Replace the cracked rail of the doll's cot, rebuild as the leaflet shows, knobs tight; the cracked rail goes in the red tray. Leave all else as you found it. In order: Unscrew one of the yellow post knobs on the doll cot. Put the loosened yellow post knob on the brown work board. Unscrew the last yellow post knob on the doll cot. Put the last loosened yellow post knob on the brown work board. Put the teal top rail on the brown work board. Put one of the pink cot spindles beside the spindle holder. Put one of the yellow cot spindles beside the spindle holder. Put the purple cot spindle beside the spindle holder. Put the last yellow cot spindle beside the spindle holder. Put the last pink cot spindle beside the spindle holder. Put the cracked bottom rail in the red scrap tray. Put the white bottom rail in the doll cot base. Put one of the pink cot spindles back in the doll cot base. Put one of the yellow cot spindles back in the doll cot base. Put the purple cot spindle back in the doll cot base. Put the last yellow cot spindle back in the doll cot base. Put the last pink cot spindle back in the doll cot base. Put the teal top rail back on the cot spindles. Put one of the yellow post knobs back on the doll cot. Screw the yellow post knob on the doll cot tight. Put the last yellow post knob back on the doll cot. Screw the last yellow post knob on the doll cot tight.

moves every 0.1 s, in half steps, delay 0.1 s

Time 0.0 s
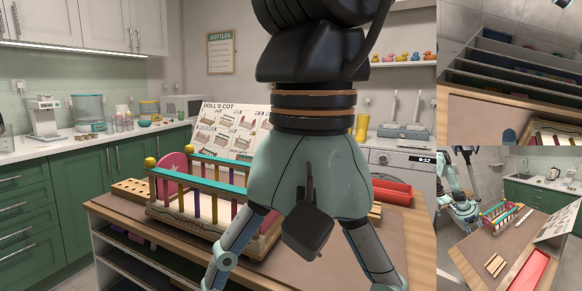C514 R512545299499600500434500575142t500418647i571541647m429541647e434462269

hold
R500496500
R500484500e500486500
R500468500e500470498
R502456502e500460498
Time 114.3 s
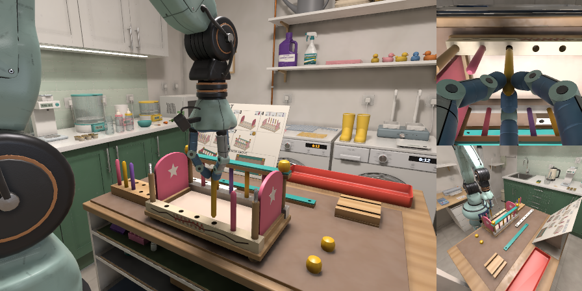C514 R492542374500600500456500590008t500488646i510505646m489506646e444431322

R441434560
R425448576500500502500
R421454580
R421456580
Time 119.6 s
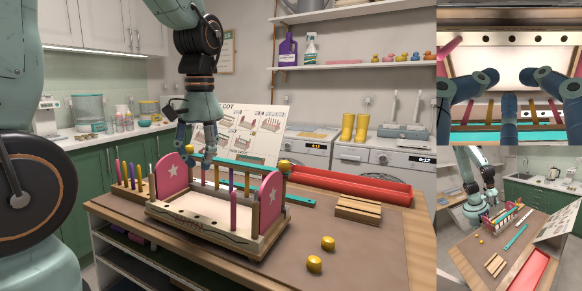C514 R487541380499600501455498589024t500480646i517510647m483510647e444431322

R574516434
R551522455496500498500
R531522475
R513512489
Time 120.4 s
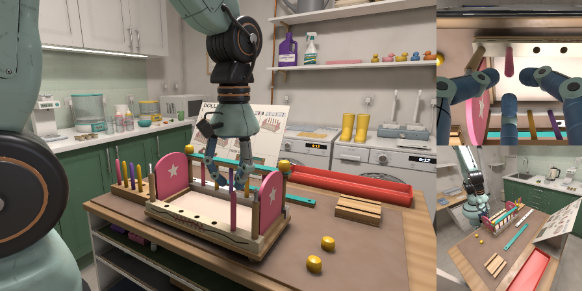C514 R502546367500600500455500590024t500480646i517510647m483510647e447432324

R500526500
R500534502t500505500i495497500m504498500
R500534502t500505500i495497500m504497500
R500526500t500505500i495497500m504497500
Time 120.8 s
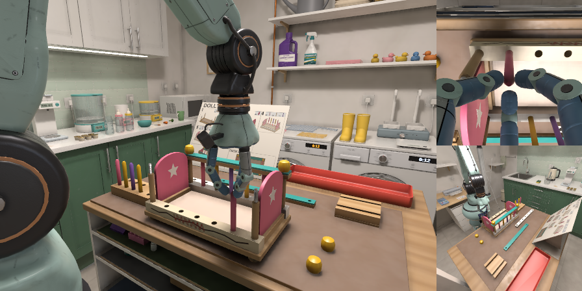C514 R502551367499600500455500590013t500485647i513507647m487508647e450432326

Rt500505500i495497500m505497500
Rt500501499i497498498m503499498
Rt500504497i493496495m507497496
Rt500506496i490494493m509495494
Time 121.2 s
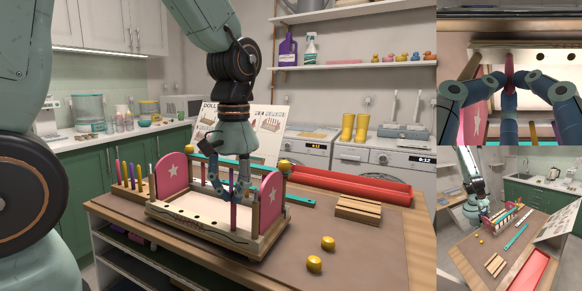C514 R502553367500600500455500590009t500488647i511506648m489506647e452433328

R500488500i491495495
R500468500
R498444500m508496496
R498422500
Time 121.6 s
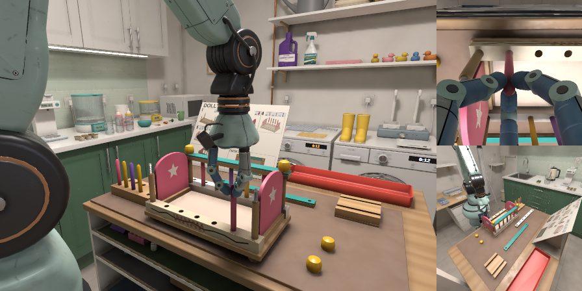C514 R502549367500600500455500590007t500488646i510506647m489506646e450432326

R484418514
R457430542
R432448565
R421458574500500502500
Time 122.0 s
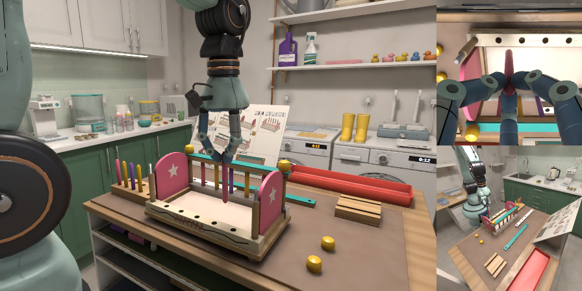C514 R495533373500600500456501590007t500488646i510506647m489506646e442431319

R417462575
R419464576
R419466578
R417466577
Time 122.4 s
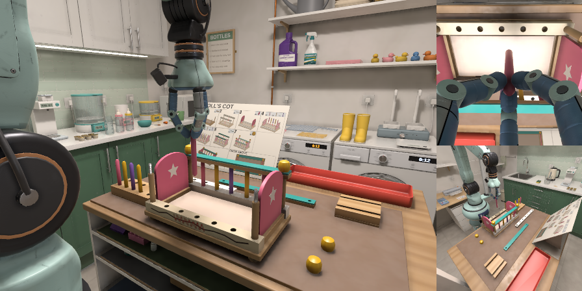C514 R478524389501600499456501590007t500488646i510506647m489506646e441431317

R417466575
R417466575
R417482575
R422514572
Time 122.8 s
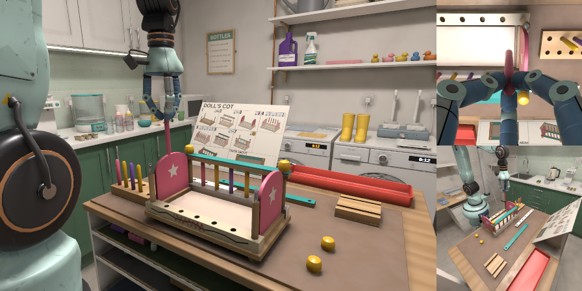C514 R461517405501600499456501590007t500488646i510506647m489506646e443431323

R433550563
R446582548
R456600537
R464606530
